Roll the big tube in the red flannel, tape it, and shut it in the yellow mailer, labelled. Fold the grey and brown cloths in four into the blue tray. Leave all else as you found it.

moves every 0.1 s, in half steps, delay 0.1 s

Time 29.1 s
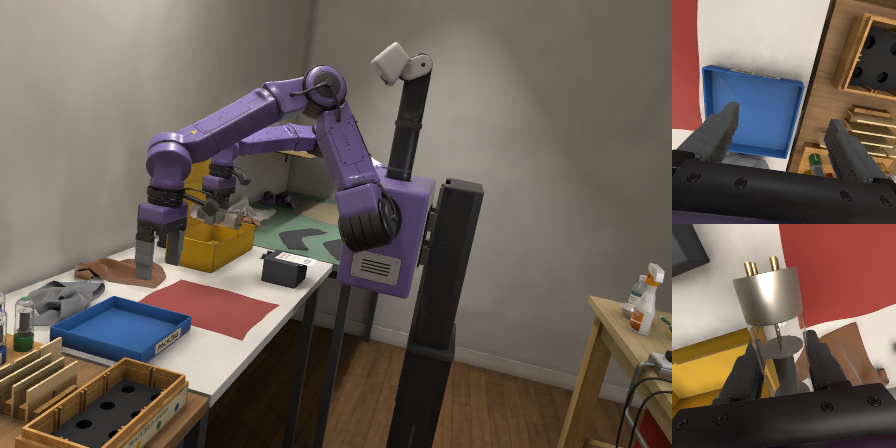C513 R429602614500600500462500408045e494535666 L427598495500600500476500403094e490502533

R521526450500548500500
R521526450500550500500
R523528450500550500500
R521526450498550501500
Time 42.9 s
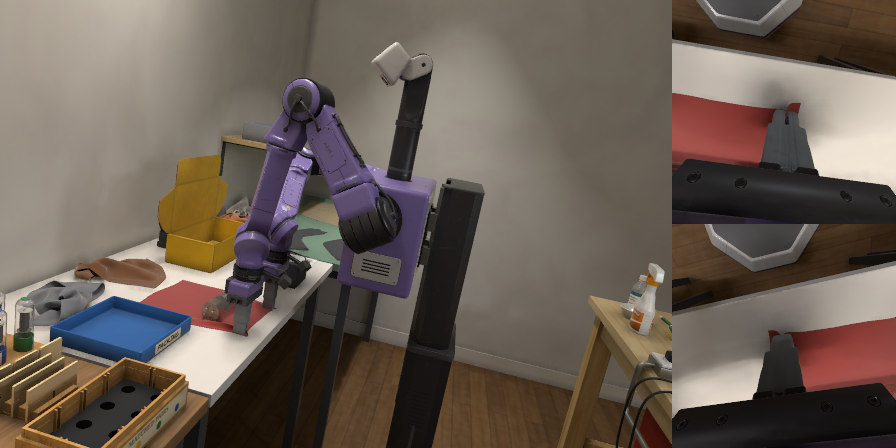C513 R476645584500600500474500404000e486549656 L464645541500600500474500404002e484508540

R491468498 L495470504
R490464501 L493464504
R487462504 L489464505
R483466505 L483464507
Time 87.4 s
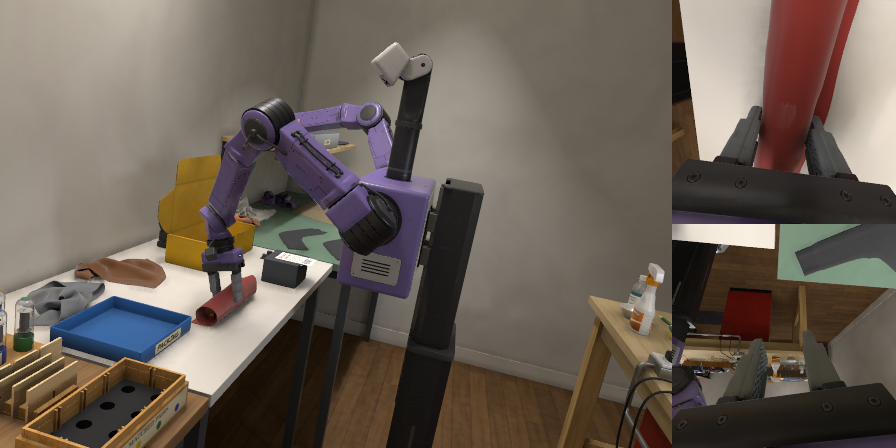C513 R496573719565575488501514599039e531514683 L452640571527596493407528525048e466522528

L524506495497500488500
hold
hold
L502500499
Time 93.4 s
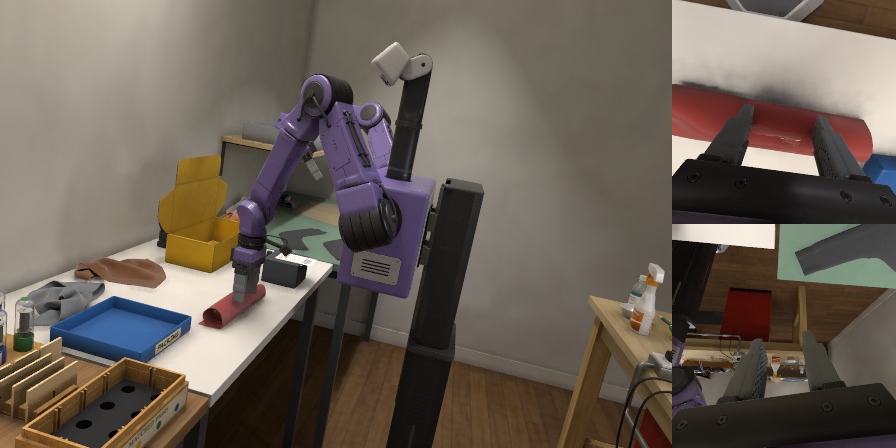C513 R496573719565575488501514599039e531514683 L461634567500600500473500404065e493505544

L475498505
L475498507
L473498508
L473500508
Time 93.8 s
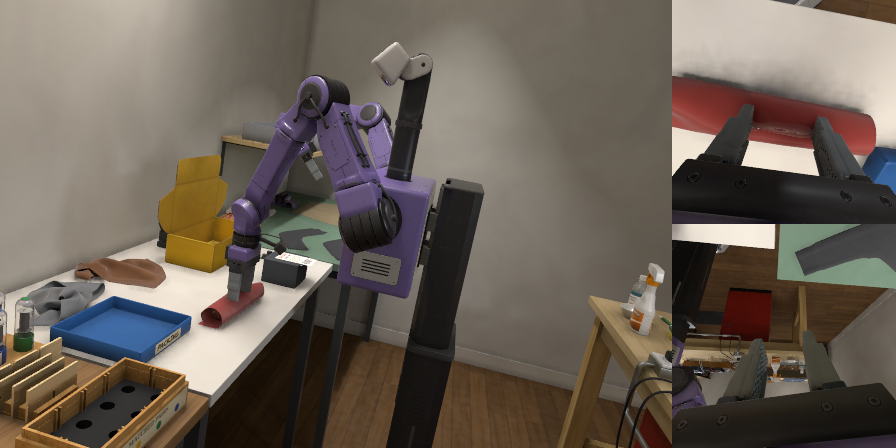C513 R496573719565575488501514599039e531514683 L457633568500600500473500404065e491505544

L473500508
L473500506
L473500506
L473500508
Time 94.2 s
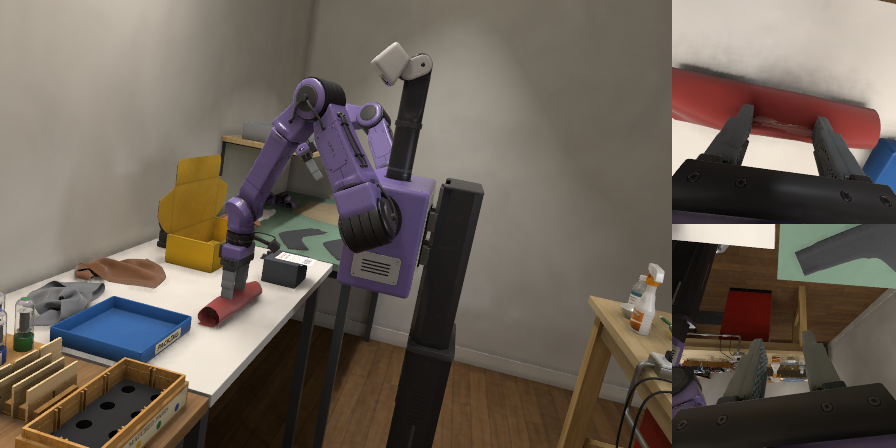C513 R496573719565575488501514599039e531514683 L453633569500600500473500404065e489507544

L475500507
L473500508
L473500508
L473500508
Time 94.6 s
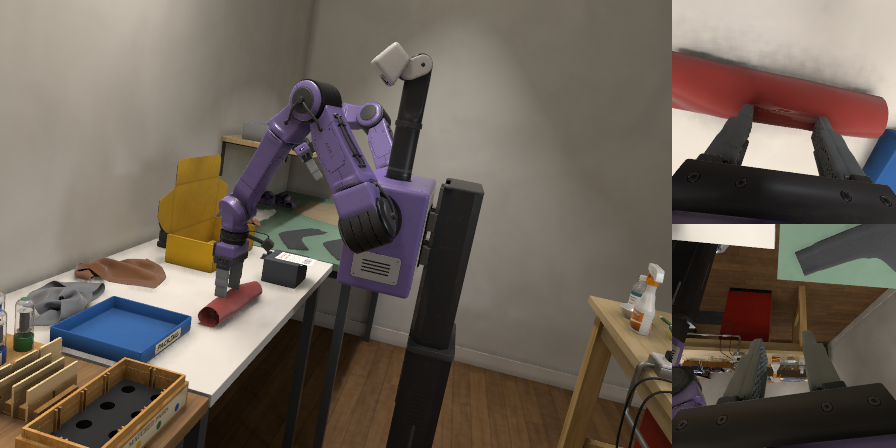C513 R496573719565575488501514599039e531514683 L449633570500600500473500404065e487508544

L475500505
L473500506
L473500508
L473500508
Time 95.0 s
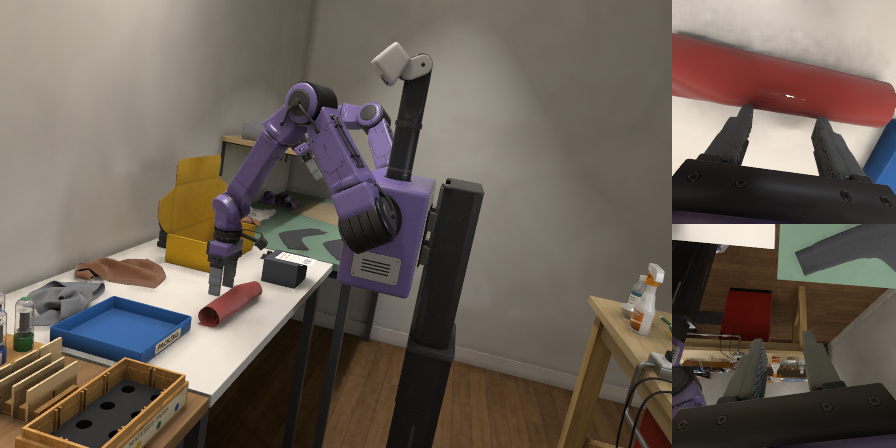C513 R496573719565575488501514599039e531514683 L445633571500600500474500404065e485510545

L475502507
L475502505
L478504504
L482504503
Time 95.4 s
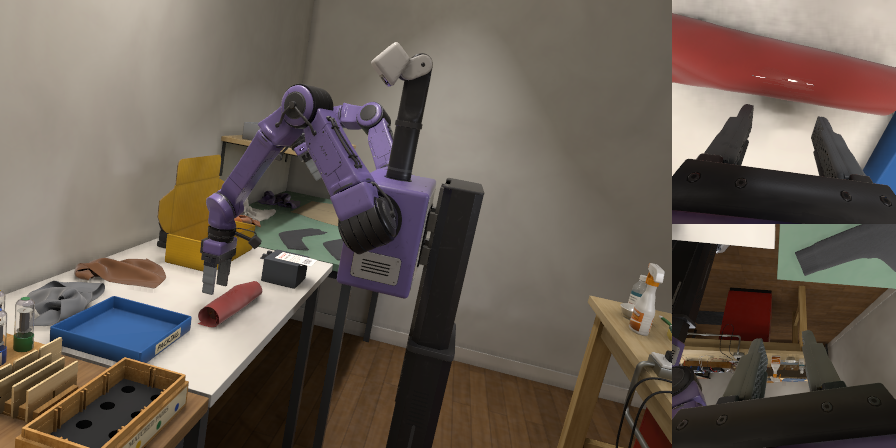C513 R496573719565575488501514599039e531514683 L441633573500600500474500404065e483512545

L488502503
hold
hold
hold
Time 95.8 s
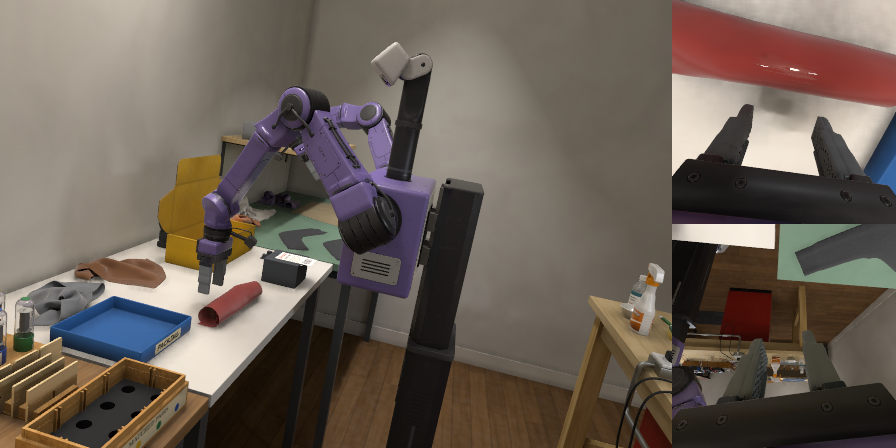C513 R496573719565575488501514599039e531514683 L439634573500600500474500404065e482512545

L508492498
L515484495
L529476491
L543474489
L554478484
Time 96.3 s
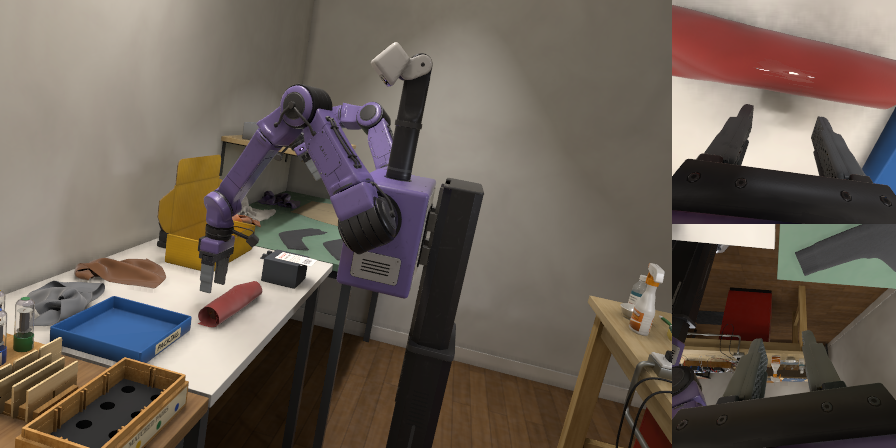C513 R496573719565575488501514599039e531514683 L440632573500600500474500404065e484511545

L562484484
L565492481
L563500481
L556504484
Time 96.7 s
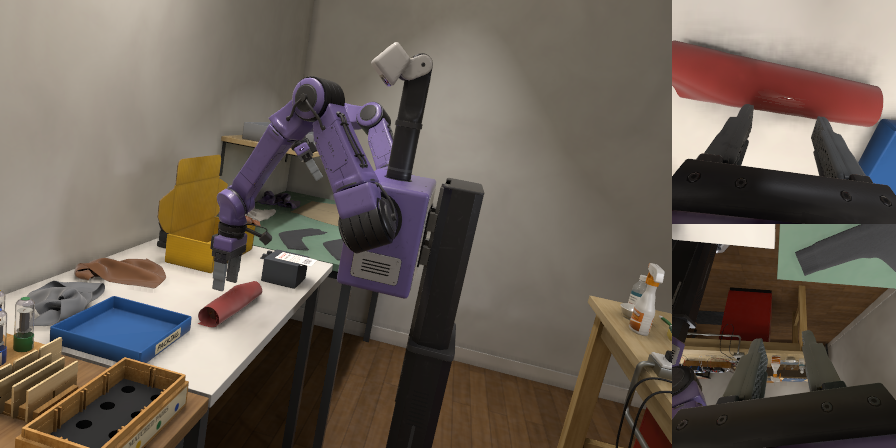C513 R496573719565575488501514599039e531514683 L449629570500600500474500404065e490506543

L544504487
L529502491
hold
hold
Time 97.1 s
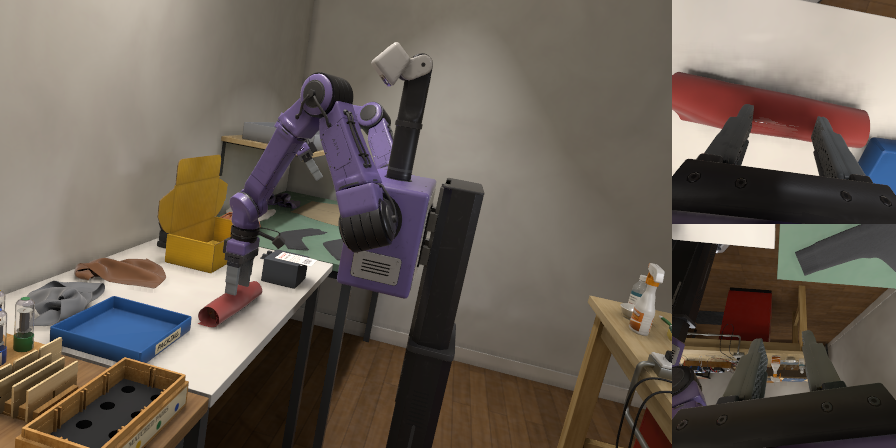C513 R496573719565575488501514599039e531514683 L457630568500600500474500404065e493504542

hold
hold
L500504500
L499508498
L501514498
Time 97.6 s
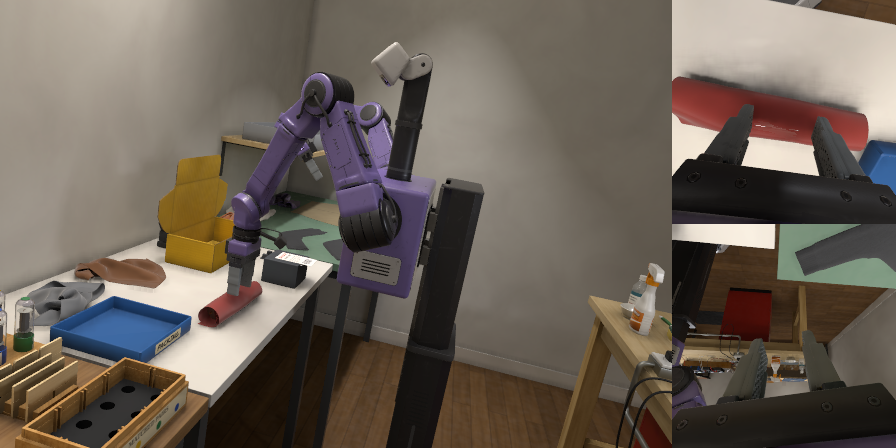C513 R496573719565575488501514599039e531514683 L457630568500600500474500404065e494503542

L501520496
L501522498
L499522498
L492516502
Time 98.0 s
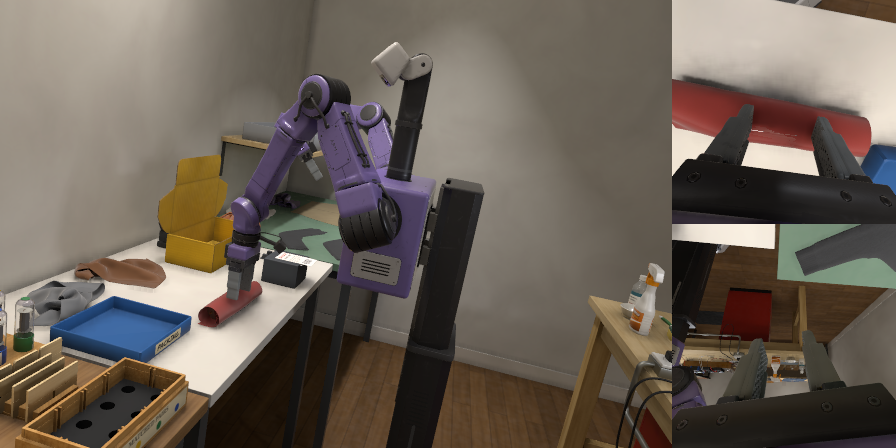C513 R496573719565575488501514599039e531514683 L458633568500600500473500404065e492505543

L485506505
L481500506
L478498504
L475500505
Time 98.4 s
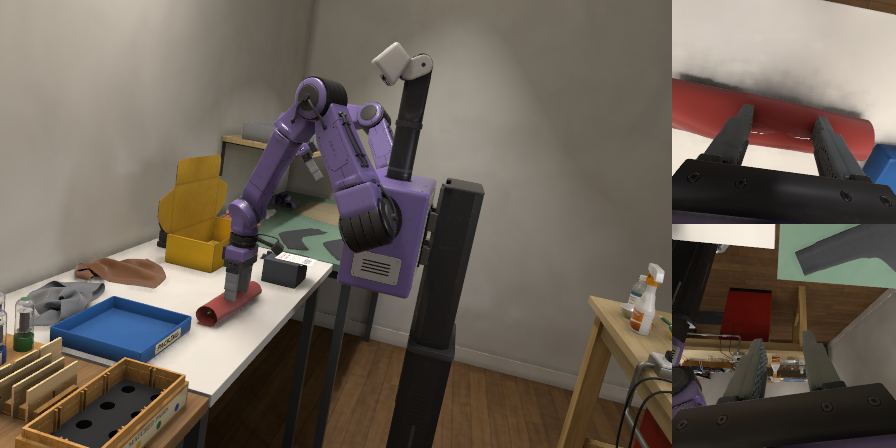C513 R496573719565575488501514599039e531514683 L456634568500600500473500404065e490506544

L475500505
L475502505
L475502505
L476504505
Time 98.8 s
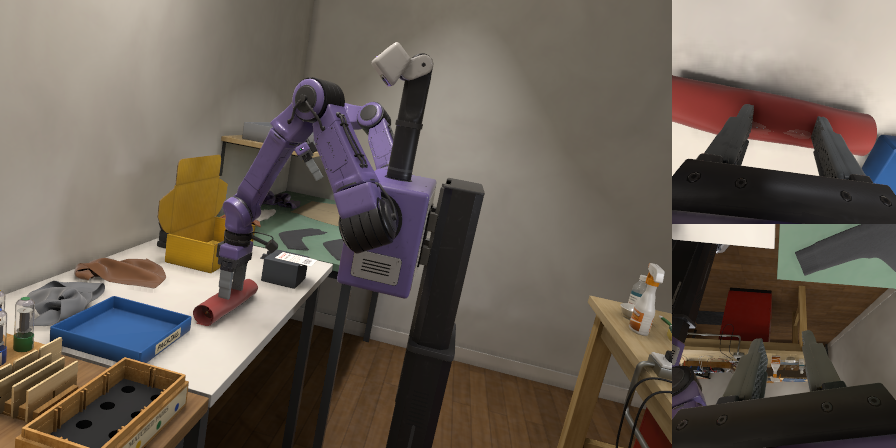C513 R496573719565575488501514599039e531514683 L452633569500600500474500404065e489507544

L477504507
L476502505
L476502505
L475502505
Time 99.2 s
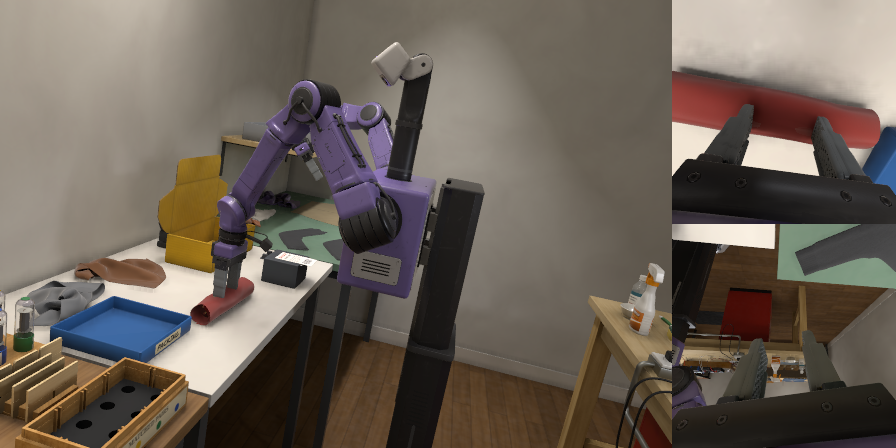C513 R496573719565575488501514599039e531514683 L448633570500600500473500404065e487508544

L475502507
L475504507
L475504507
L477504507
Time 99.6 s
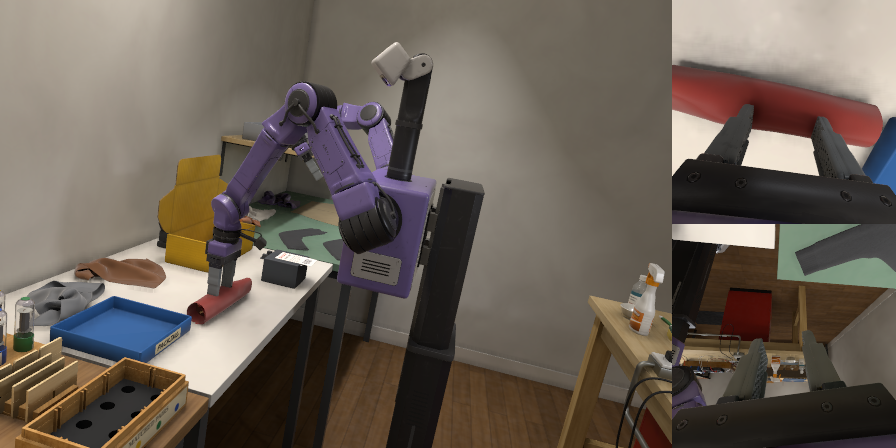C513 R496573719565575488501514599039e531514683 L444633571500600500473500404065e485510544

L476504505
L478504504
L484504503
L490504503
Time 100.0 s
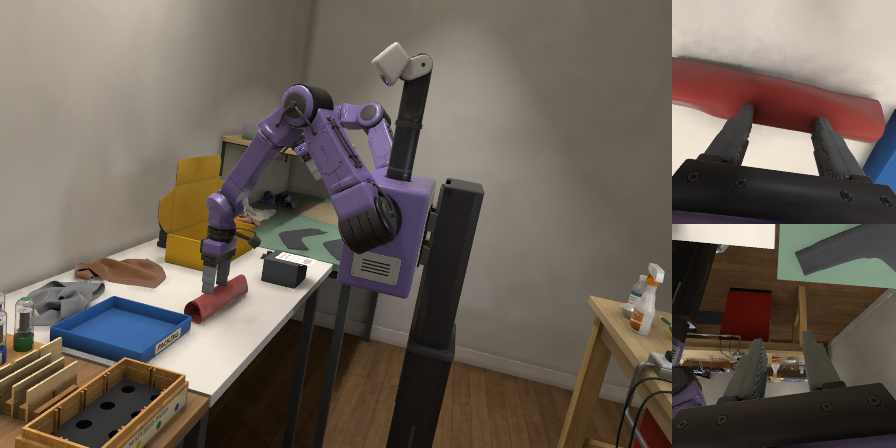C513 R496573719565575488501514599039e531514683 L441633572500600500473500404065e483511545

hold
hold
hold
L496504499
L494502500
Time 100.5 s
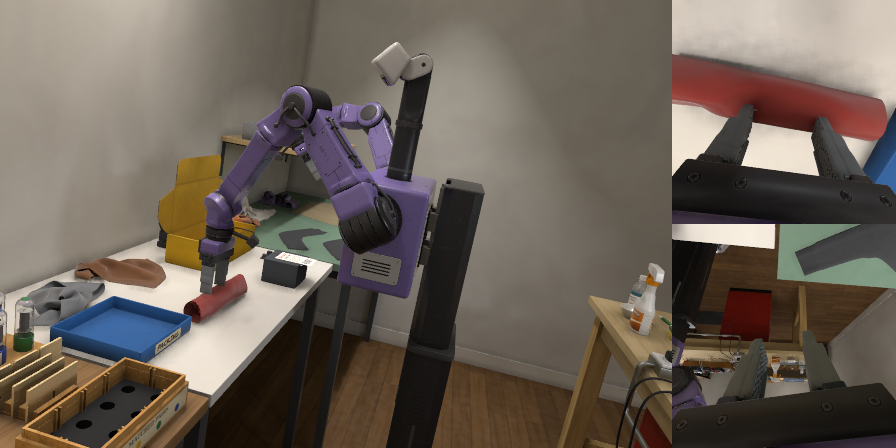C513 R496573719565575488501514599039e531514683 L440633572500600500473500404065e483512545

L488502501
L485504505
L481504506
L481504506
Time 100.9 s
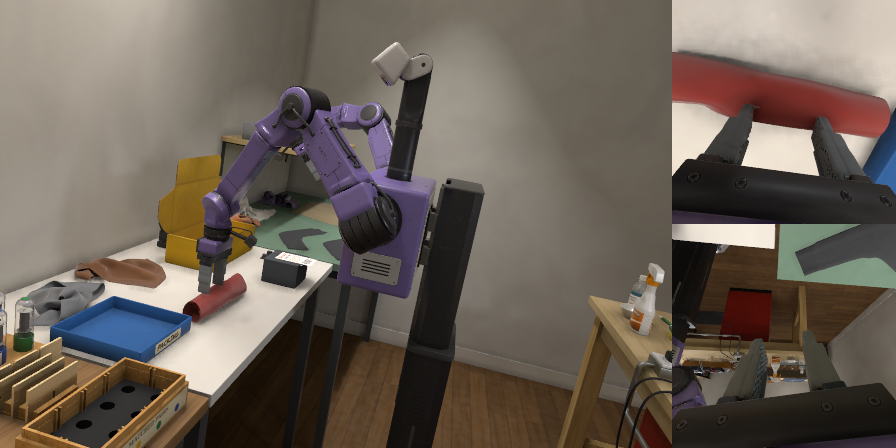C513 R496573719565575488501514599039e531514683 L438633573500600500473500404065e482512545

L480506504
L482506503
L484508503
L488508503
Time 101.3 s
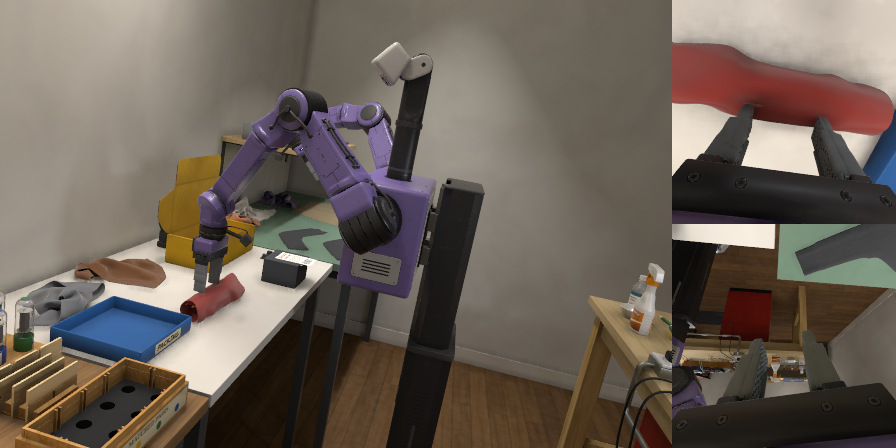C513 R496573719565575488501514599039e531514683 L436633574500600500473500404065e481513545

hold
L498506501
L499504498
hold
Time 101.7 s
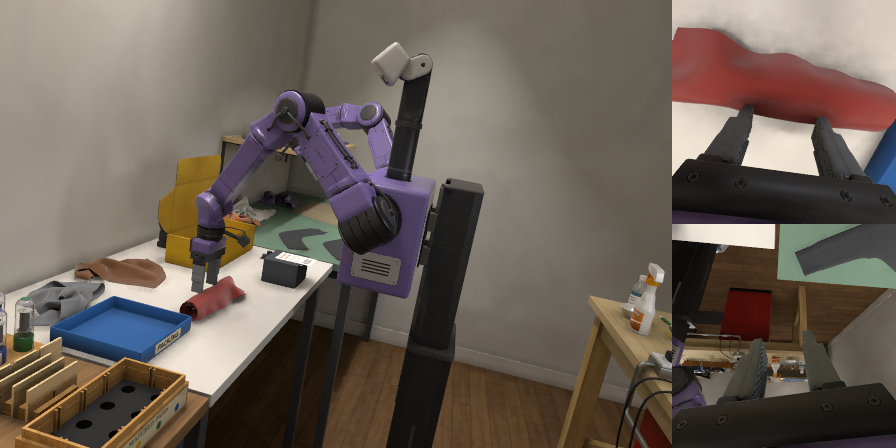C513 R496573719565575488501514599039e531514683 L434634574500600500474500404065e480515545

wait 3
L502492499
L504484499
L510476497
L519472494
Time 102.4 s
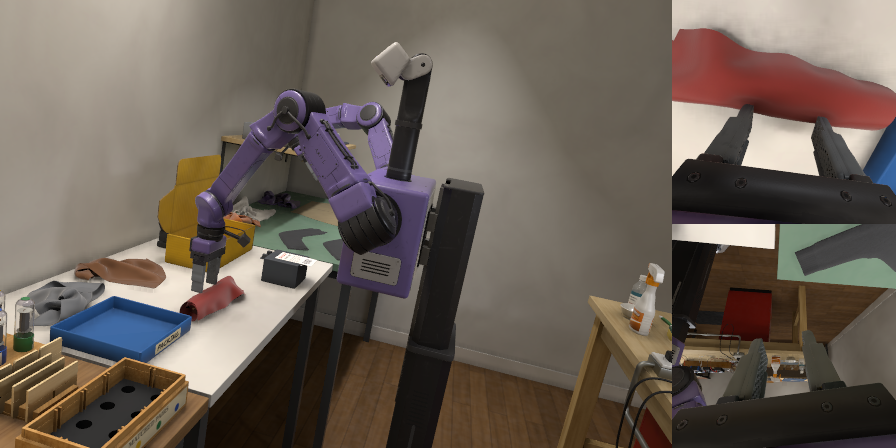C513 R496573719565575488501514599039e531514683 L434634574500600500474500404065e480514545

L529474491
L539480491
L545490489
L547498488
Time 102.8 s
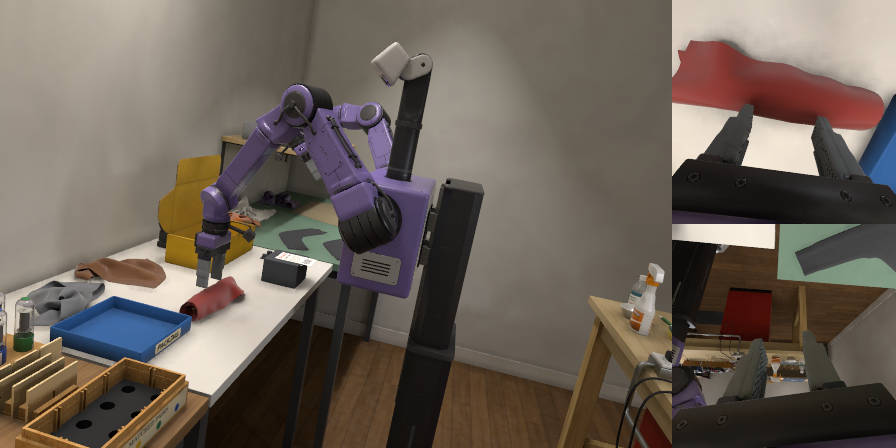C513 R496573719565575488501514599039e531514683 L438630573500600500474500404065e484510544

L540504488
L533504490
L521504494
hold
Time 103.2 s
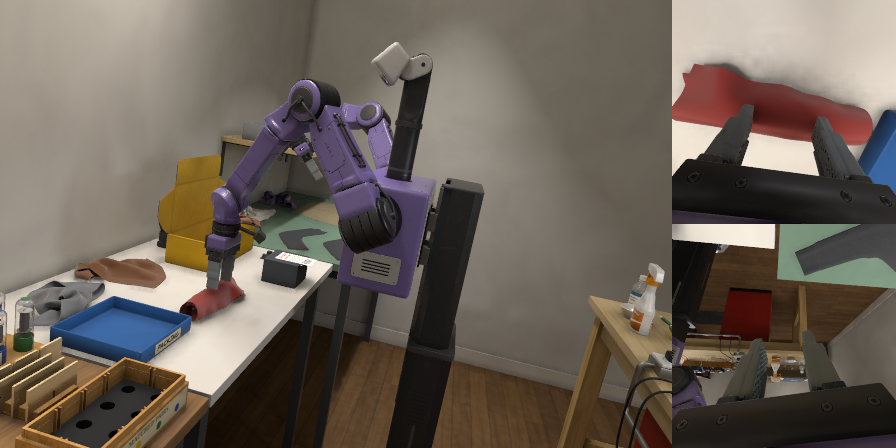C513 R496573719565575488501514599039e531514683 L444630571500600500474500404065e487508543

hold
hold
hold
R500496500 L500496500
R500486500e500486500 L500486500e500486500
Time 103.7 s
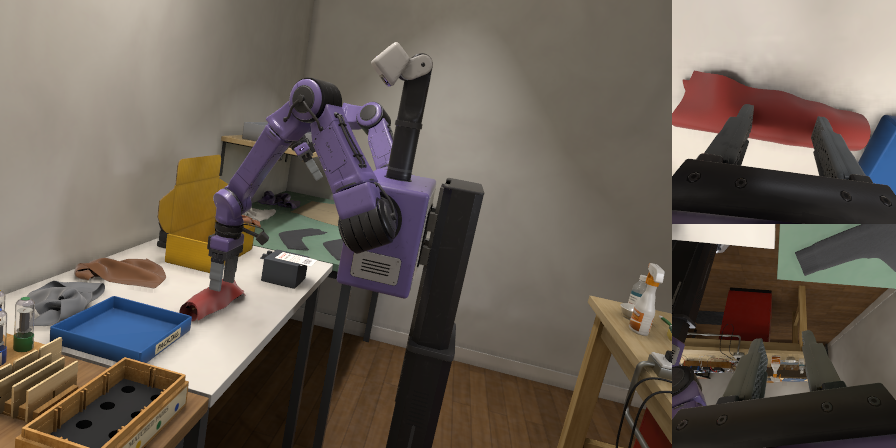C513 R496573719565575488501514599039e531514683 L446630571500600500473500404065e488507543

R500470500e500470500 L500470500e500470500
R500450500e499452498 L502450499e502452499
R502434499e498440494 L501434498e505440496
R502430499e498436494 L501430498e505436496
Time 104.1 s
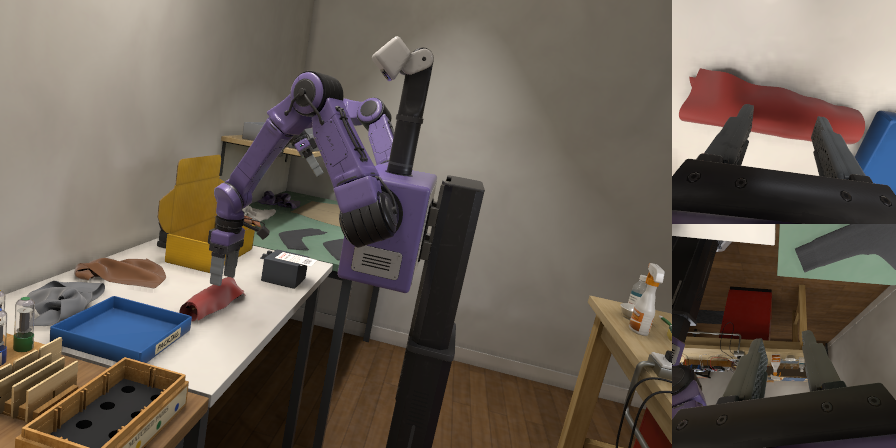C513 R496567719565575488501514599039e531508683 L446624571500600500474500404065e488501543

R502430499e499436496 L499432498e503436497
R500438500e500440500 L500438500e500440500
R500440500e500440500 L500440500e500440500
R500442500e500440500 L500440500e500440500
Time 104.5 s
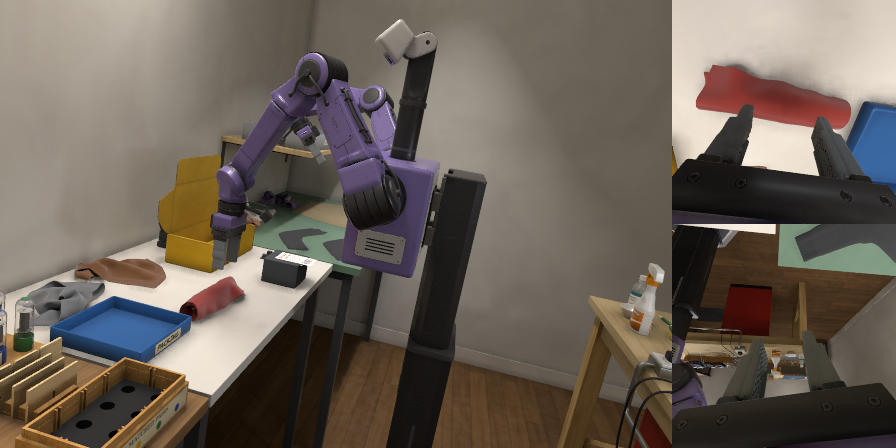C513 R496558719565575488501514599039e531501682 L446614571500600500474500404065e489494542

R500442500e500440500 L500442500e498442501
R499440498e500440500 L500440500e498442501
R499444498e501442504 L500446500e497444503
R499456498e502450508 L500456500e493450506
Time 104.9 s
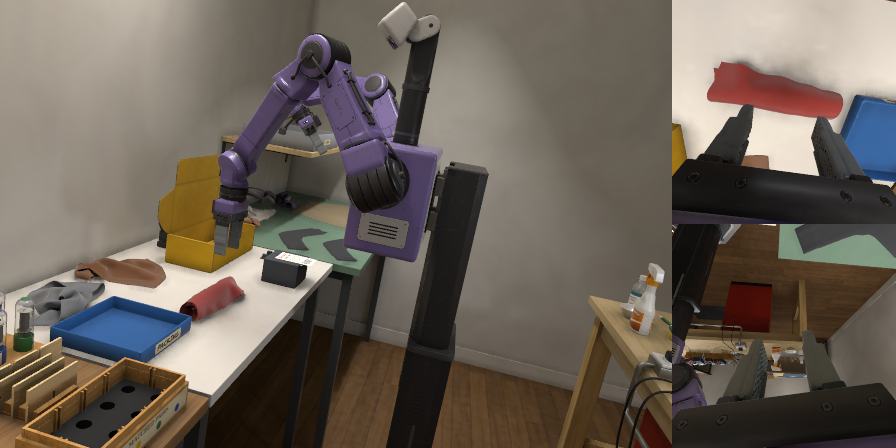C513 R496549719565575488501514599039e531492682 L446605571500600500474500404065e489485542

R500474500 Le493468506
hold
hold
hold
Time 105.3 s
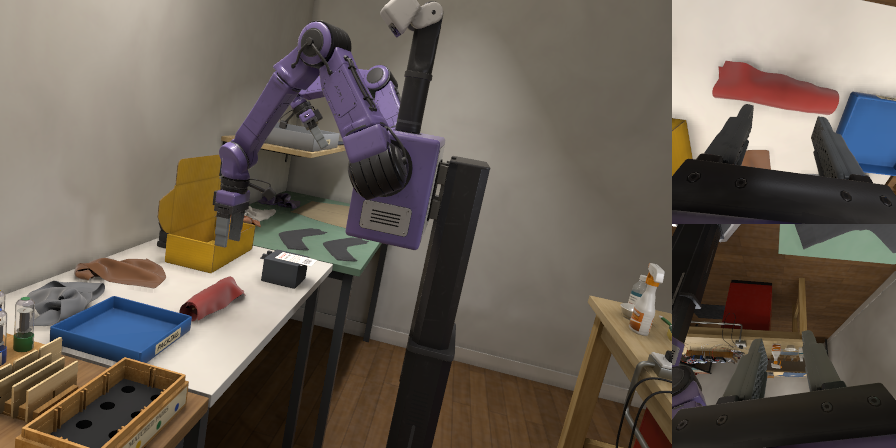C513 R496545719565575488501514599039e531485683 L446601571500600500474500404065e488479543

hold
hold
hold
R498508501501496498500
R494524502501490496500
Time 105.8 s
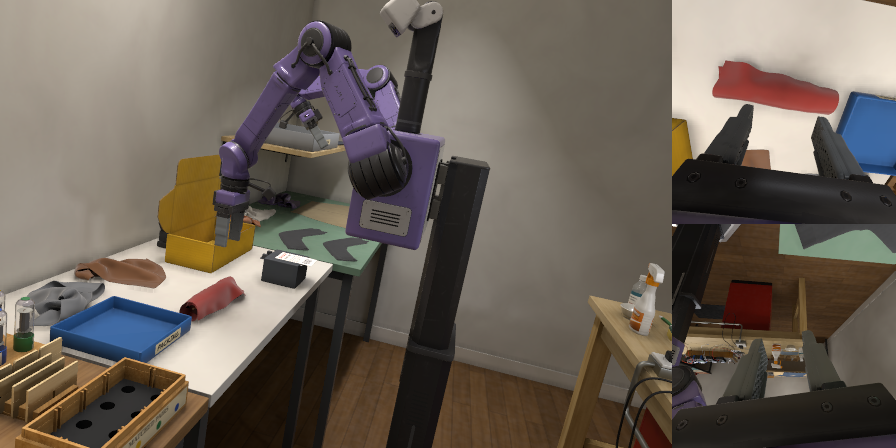C513 R496544719565575488501514599039e531485683 L446601571500600500474500404065e488479543

R488546501500480494500
R482570501500472494500e487534527
R475594499500462494500e486546536
R466616498501454496500e486558544
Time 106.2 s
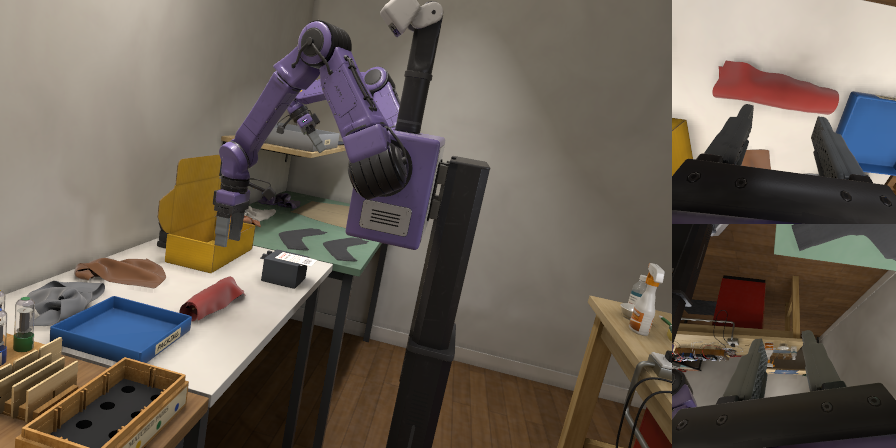C513 R495550719567574494494514599039e530488685 L446601571500600500474500404065e488479543

R457632494500444500500e485568546
R444646487498440509500e488580550
R432656476497436520500e494588552
R418660464497436532500e503596553
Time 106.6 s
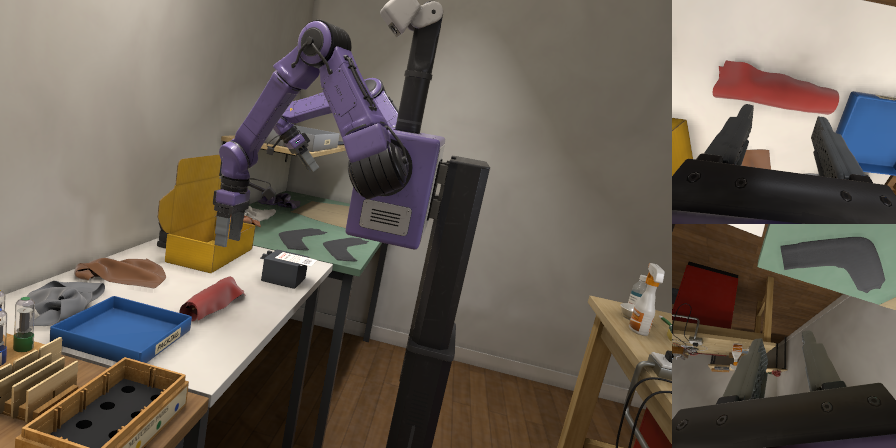C513 R488572718567573514465514592039e526501693 L446601571500600500474500404065e488479543

R406654451495436547500e516600554
R393638442493440561500e530604554
R383614435491448574500e542606550
R375582437491456584500e555604546
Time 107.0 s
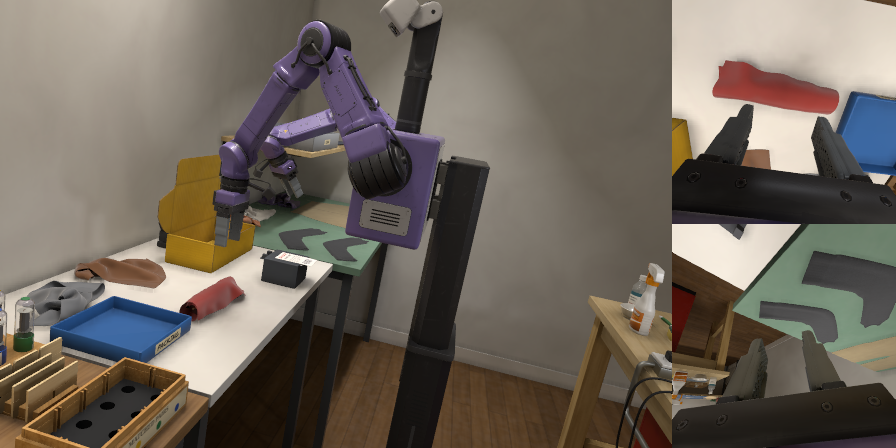C513 R476593712547583530437507577039e527512699 L446601571500600500474500404065e488479543

R375552450495460595500e575602542
R386524482503458603500e608600541
R411504522517462608500e635590533 Le499500498
R444486552527468607500e650572520
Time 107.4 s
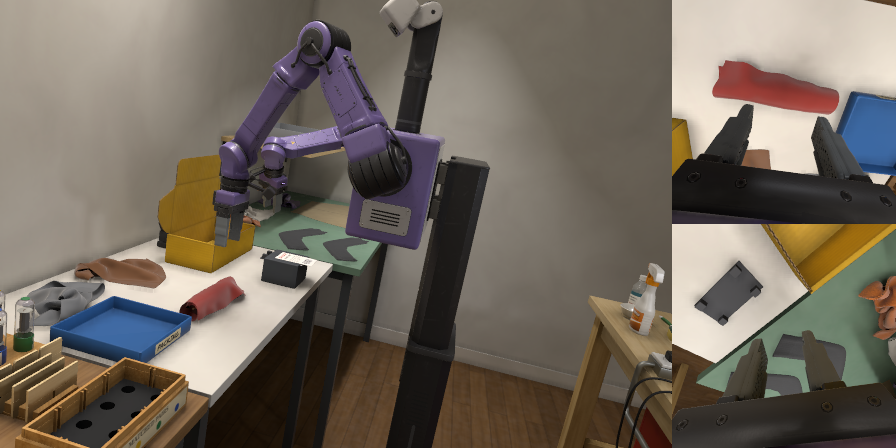C513 R455605704491594533424472559039e541531707 L446601571500600500474500404065e488479543

R474470560530472600500
R499454544529470590500
R514442521525466576500e644516487
R526438496523462564500e629498478 Le499496502
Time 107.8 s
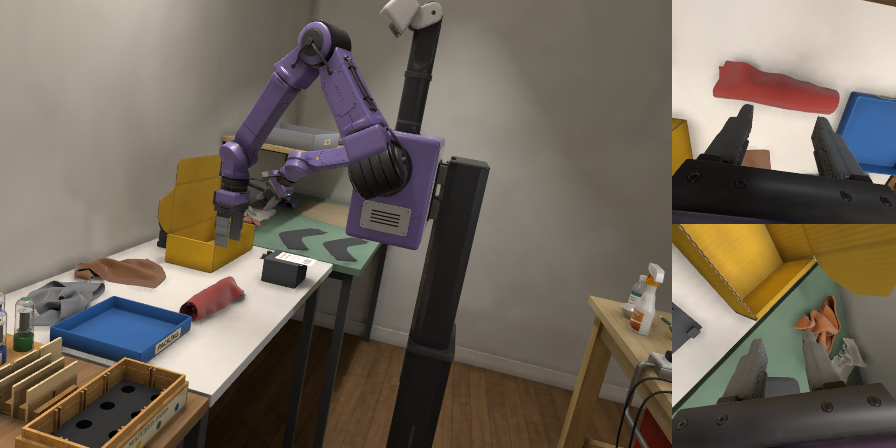C513 R450602712447574541439433543039e558537708 L446601571500600500474500404065e488479543

R533440478521460550500e611484473 L499500498e501498502
R538448466519458536500e598476471 L499500498
R539456461516460526500e581472472
R536466460513466517500e563470475
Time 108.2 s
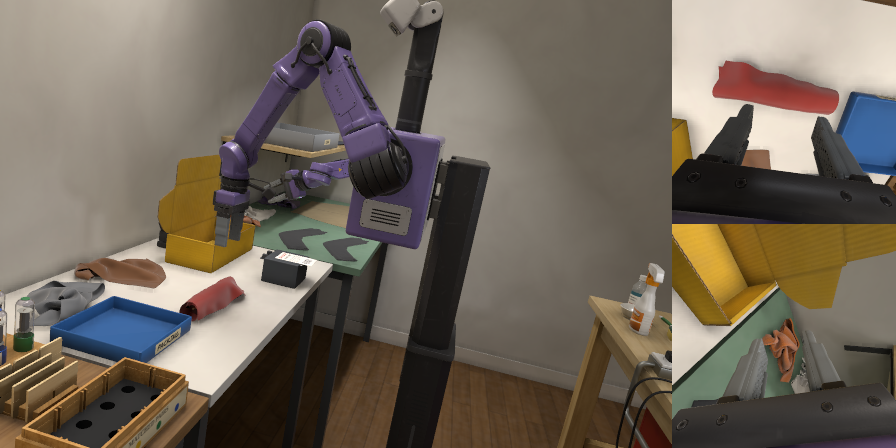C513 R454593711420550534456413524039e576536705 L446601571500600500474500404065e487478543

R532478466510472512500e550472479 L500500500
R524486474506482507500
R514492483505488503500
R506496492
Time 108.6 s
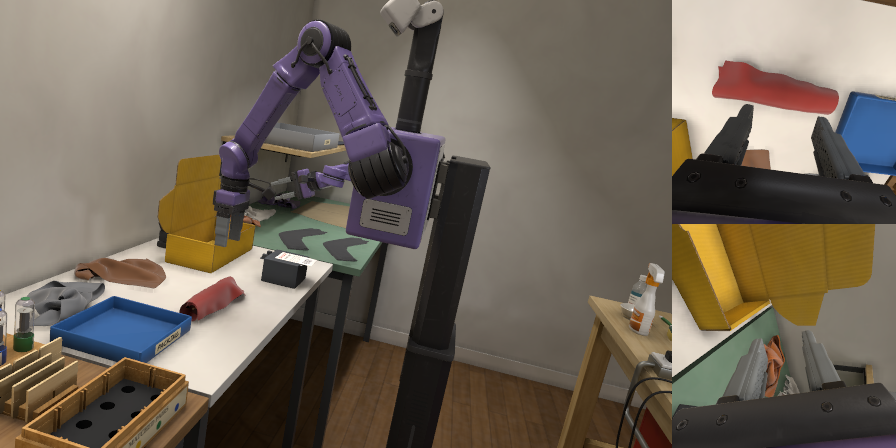C513 R460588705412541523460409511039e585532702 L446601571500600500474500404065e487479543

hold
hold
R508508491
R516516483501500502500
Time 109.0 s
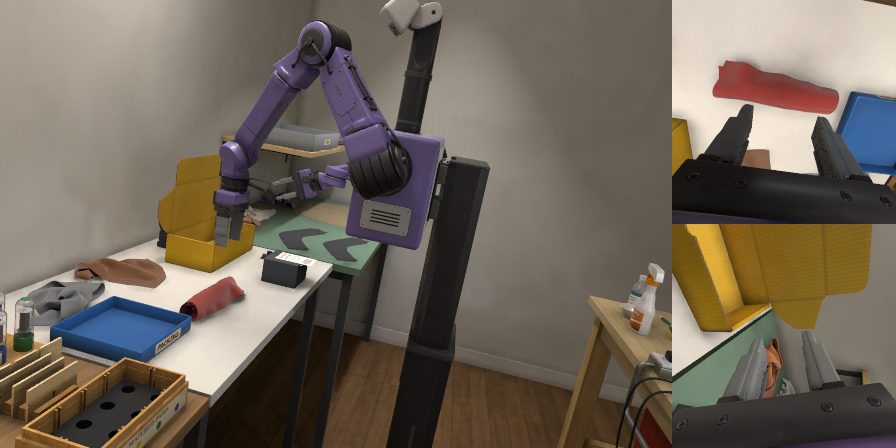C513 R460588704411541522460409509039e586532701 L446601571500600500474500404065e488479543

R531530470499500504500
R542540460500500508500
R549546454500500508500
R552550449502500508497
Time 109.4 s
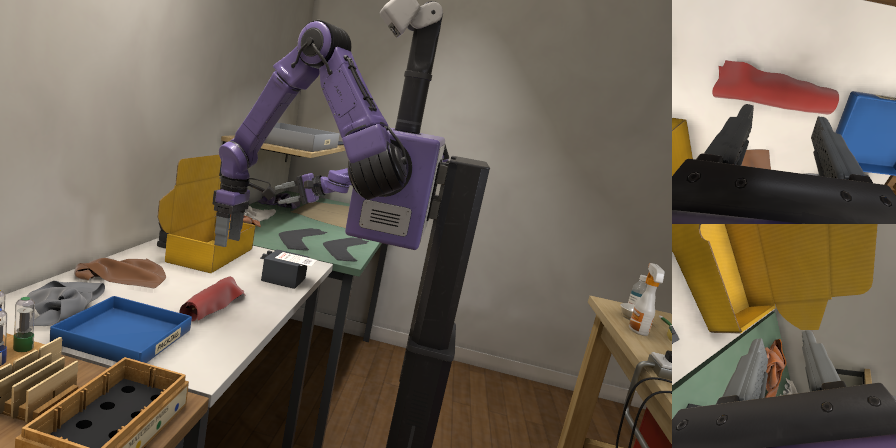C513 R464591701411539522462408509039e588533700 L446601571500600500474500404065e488479543

R551550447502500508500
R552552445502500508500
R552550445500500508500
R553552447500500508500e503510497
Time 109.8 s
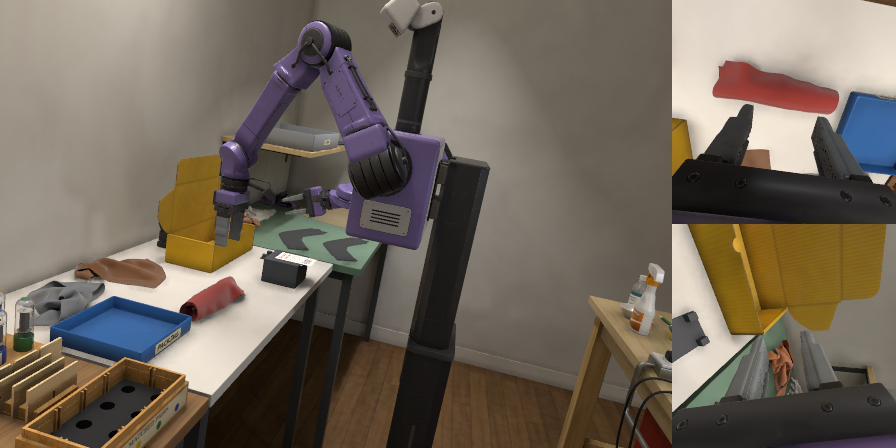C513 R473600692409535522466406508036e593537697 L446601571500600500474500404065e488479543

R554552449500500508500e502510499
R553552447502498508500e493510504
R555550446502498508500e483512507
R555546446502500508497e480514510
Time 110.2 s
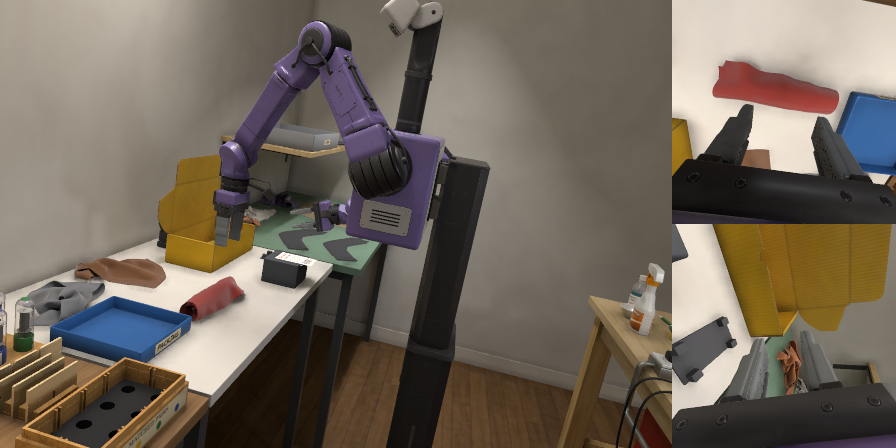C513 R480607685408531523470405508036e593539697 L446601571500600500474500404065e488479543

R559540445502500508500e479510513
R563534446500500508500
R567528445
R569526444500500506500
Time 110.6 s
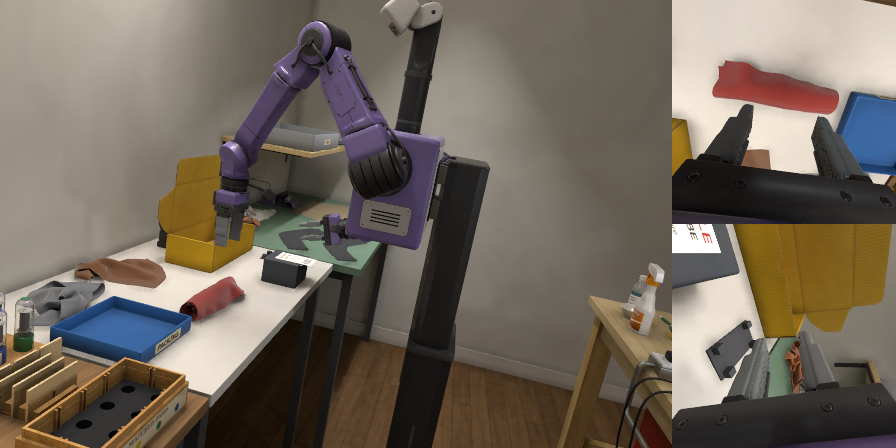C513 R489614677406527523474404506033e590540699 L446601571500600500474500404065e488479543

R569524444502500506500
R568524447502500506497
R568524447e498532494
R565524445501500504500
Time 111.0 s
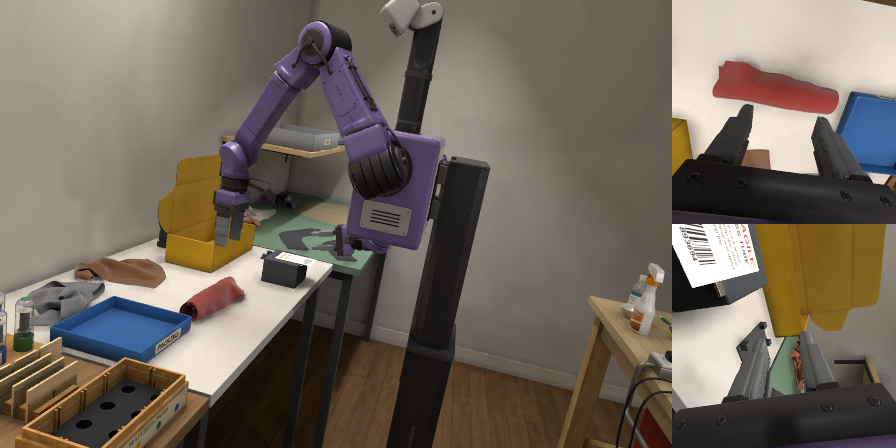C513 R500618668406524523477403506031e586543700 L446601571500600500474500404065e488479543

R555524440502500506500
R542522429502498506497
R522520418
R505518411501498504500
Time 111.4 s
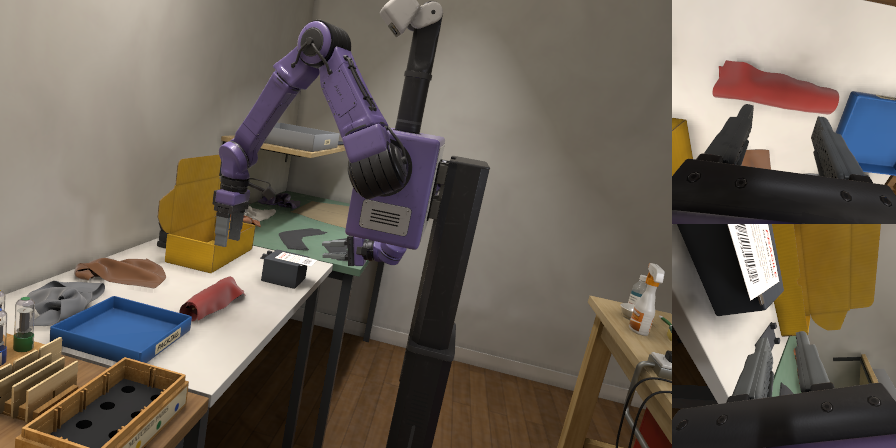C513 R509621660405521524480402505027e594549695 L446601571500600500474500404065e488479543

R492516409
R488514410499498504500
R489510420
R491508436
